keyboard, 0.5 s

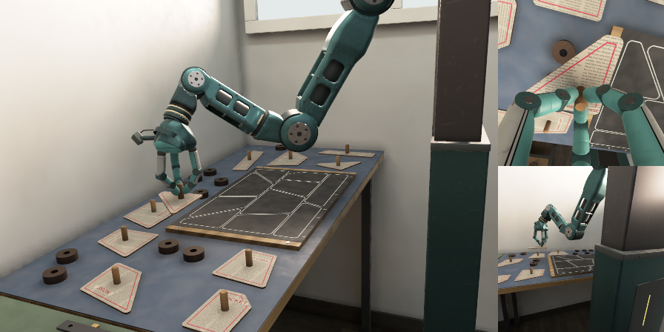R -180 326 1012, 1 100 -1, 68 0 73, 7, tips 0 -12 151, 10 6 151, -10 6 151. Base. Camera 1287, -2 27 96, 100 6 0

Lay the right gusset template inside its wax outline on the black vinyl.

> d26 f7 w117 e2 z14
